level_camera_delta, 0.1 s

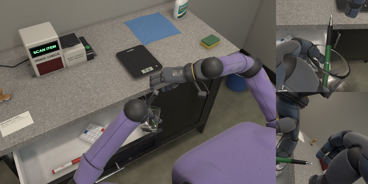R 82 671 622, -45 86 22, -89 -45 -8, 32, tips 16 16 105, 26 64 106, 7 64 106. L 57 755 548, 64 75 13, 64 -44 -63, 55, tips 17 -3 106, 26 -74 107, 7 -74 107. Camera 1790, 1 75 67, 100 -1 0

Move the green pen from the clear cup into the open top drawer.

R495506498503485508501t500500500i500500500m500500500 L500499500500500500485t500475499i500523495m500513498
